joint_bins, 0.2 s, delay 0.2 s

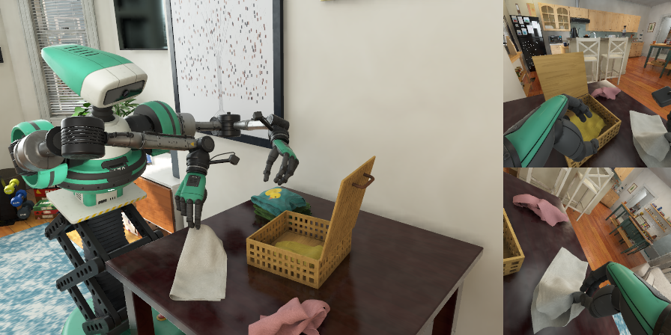R joints 124 0 -107 91 89 -107 139, 479 31 860, -6 -7 -100, 57 -82 2, 0, tips 16 42 122, 23 58 125, 6 55 124, -10 43 56, -22 42 51. L joints 57 79 -33 104 112 -50 13, 565 269 941, 0 -63 -78, -97 18 -14, 40, tips 15 -19 124, 24 -74 125, 6 -74 125, -10 -40 66, -21 -39 60. Torso joints 139. Camera 1264 -603 1352, -63 71 -32, 75 66 -3

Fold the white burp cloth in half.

127 130 127 139 124 131 135 0 128 128 128 128 128 128 128 128 128 128 128 128 128 128 128 128 128 128 128 128 128 128 106 128 128 128 128 128 128 128 128 128 128 128 128 128 128 128 128
